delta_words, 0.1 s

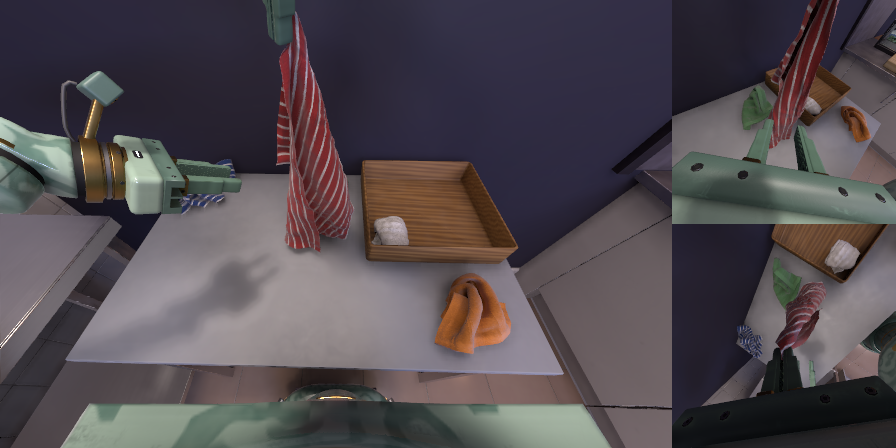R -65 65 340, -16 95 26, 64 30 -71, 2. L -171 233 273, 65 54 54, 64 0 -77, 30. Base. Head 0 52. Camera 1337, 0 79 62, 100 0 0

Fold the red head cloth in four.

R right 0 tipaway 0 close 1 L right 0 B500500500 E501500
